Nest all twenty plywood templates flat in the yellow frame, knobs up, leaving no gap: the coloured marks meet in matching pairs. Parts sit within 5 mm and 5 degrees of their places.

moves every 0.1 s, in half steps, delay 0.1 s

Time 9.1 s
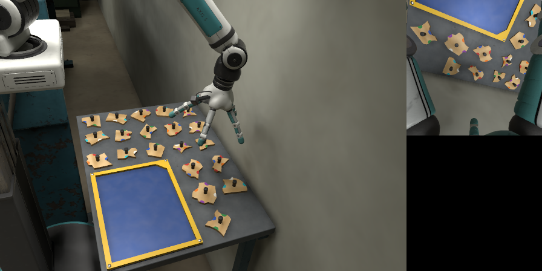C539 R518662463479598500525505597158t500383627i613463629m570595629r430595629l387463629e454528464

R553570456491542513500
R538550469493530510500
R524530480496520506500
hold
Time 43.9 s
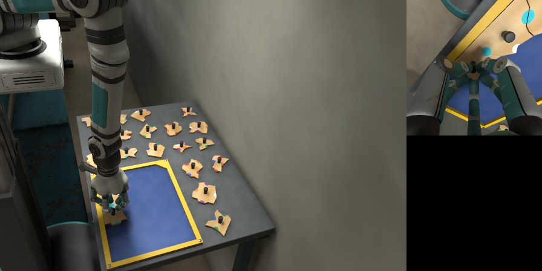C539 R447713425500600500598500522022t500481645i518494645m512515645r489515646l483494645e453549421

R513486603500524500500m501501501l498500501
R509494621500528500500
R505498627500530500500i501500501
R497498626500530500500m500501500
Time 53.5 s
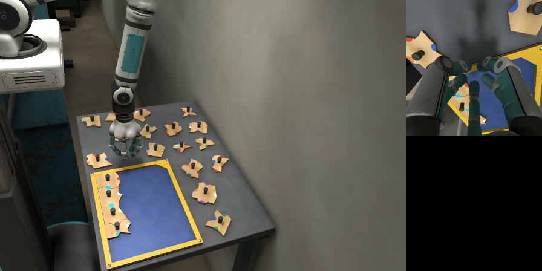C539 R446710486500600499560499420026t500479646i520493646m512517647r488518646l480494646e461546488

R467500626504530500500
R463500626504532500500
R461500624502532500500
R457498623502532500500
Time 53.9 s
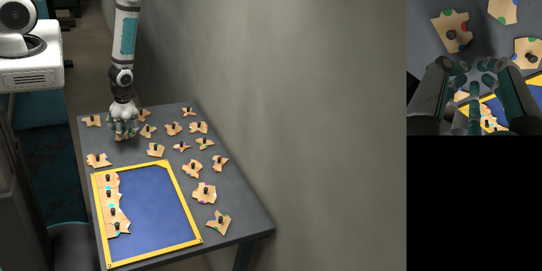C539 R439710514500600499539499408026t500479646i520493646m512517647r488518646l480494646e445546516

R453498621502532500500
R453498617502530500500
R457500601502526500500
R462500585502522500500
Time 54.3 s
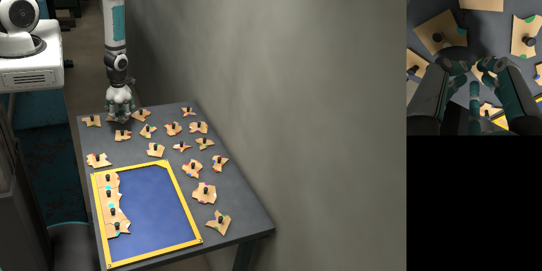C539 R429710540500600500517500401026t500479646i520493646m512517647r488518646l480494646e426546532

R467500574500520500500
R471500562500516500500
R479502543500512500500
R489502517
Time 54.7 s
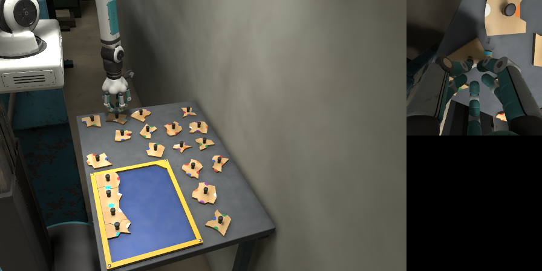C539 R422711555500600500504500400026t500479646i520493646m512517647r488518646l480494646e416547539

hold
hold
hold
hold
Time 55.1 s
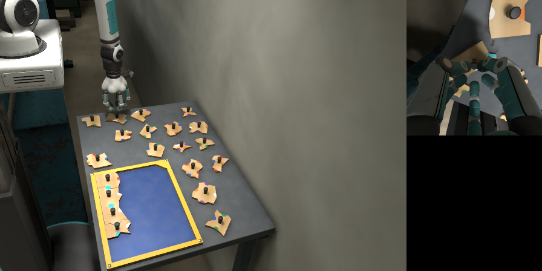C539 R421711556500600500502500400026t500479646i520493646m512517647r488518646l480494646e414548540

hold
R500498494
hold
hold
hold
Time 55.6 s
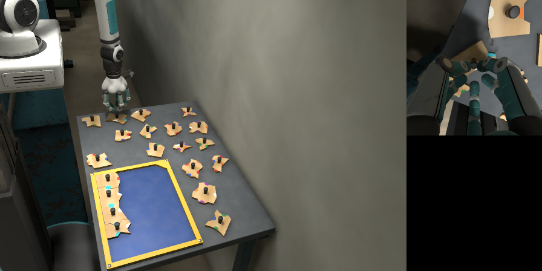C539 R421711556500600500502500400026t500479646i520493646m512517647r488518646l480494646e415548540

R498514498
R498530498
R500536498
R500532498t500501500i499501500m499498500r500499500l501500500
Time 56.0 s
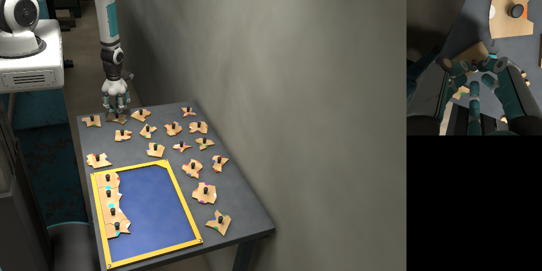C539 R421714556500600500502500400026t500479646i520493646m512517647r488518646l480494646e415551541

R498522498t500504500i496502500m497496500r502496500l504501500
R498512498m497496500
Rt500504500i495501500m497496500r503496500l504501500
Rt500504500i495501500m497496500r503496500l505501500
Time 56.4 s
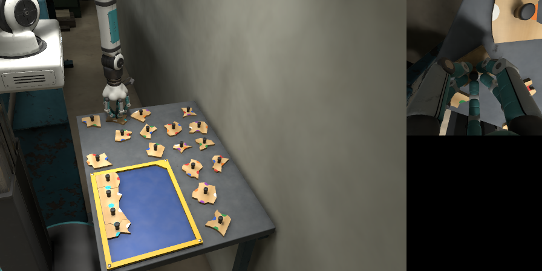C539 R421720556500600500502500400020t500482646i517495647m510514647r489515647l483495646e416556542

Rt500504500i495501500r503496500
R500494498t500501500i498501499m498498499r501498499l502501499
R498478498t500505497i492503495m494492494r505493495l508503495
R500458494t500509493i486505490m490487489r509488490l515505490
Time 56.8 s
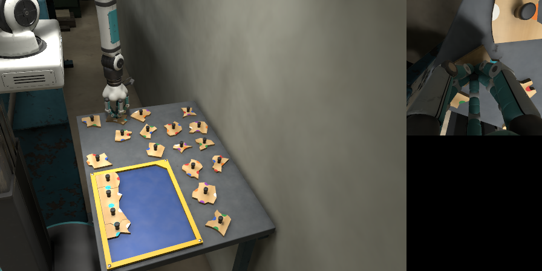C539 R421720556500600500502500400013t500485647i513495647m508512647r491512647l485495647e416556542

R508444478500492500500t500509495i487504492m492488491r508489492l513504492
R519442457500484500500t500508495i488504492m492489492l513505492
R531460426500474500500m492489492l513505492
R543480401500466500500t500509495
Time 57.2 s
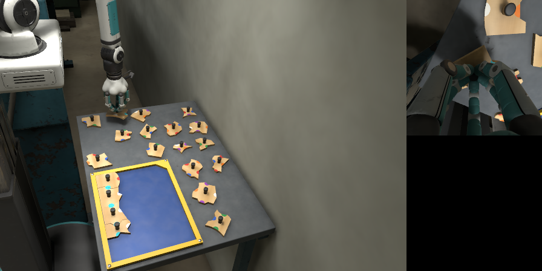C539 R423709552500600500508500400010t500486645i512496645m507510646r492511645l487495646e417546538

R543492399500464500500i487504492m491488491r509489492l514505491
R539496407500466500500t500511494i485505490m490486489r510487490l517506489
R535498406500464500500t500513492i482506488m488484487r512485488l519507487
R538498392498460500500
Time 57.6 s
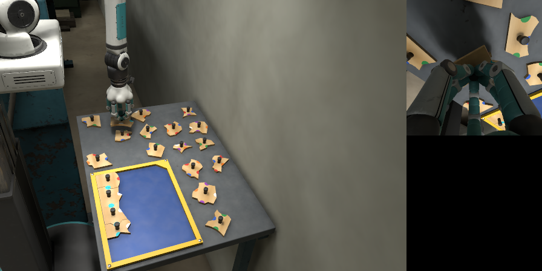C539 R432707531500600500533501406010t500486645i512496645m507510646r492511645l487495646e430542528

R543498379498458498500
R543498373500456498500
R539498371500454500500
R535498370498454500500
